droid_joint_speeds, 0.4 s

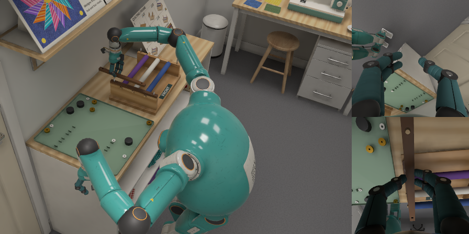R joints 109 83 -83 84 -77 91 -56, 540 -392 172, 1 -2 -100, -15 -99 2, 12, tips 0 -15 145, 12 14 146, -12 14 146. L joints 149 108 -113 128 -68 92 76, 348 340 217, 0 0 -100, 87 50 -1, 33, tips 0 26 145, 12 -25 146, -12 -25 146. Torso joints 430. Base. Camera -52 1061 1403, 12 -70 -70, -96 -25 8

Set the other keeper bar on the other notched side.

[-0.14, 0.41, -0.01, -0.06, 0.00, -0.03, -0.52, 1.00, 0.000, 0.000, 0.000, 0.000, 0.000, 0.000, 0.000, 0.000, 0.000, -0.01, 0.00, -0.01, 0.00, 0.00, -0.01, 0.00, 0.73, 0.000, 0.000, 0.000, 0.000, 0.000, 0.000, 0.000, 0.000, 0.000, 0.002, 0.000, 0.000, 0.000]
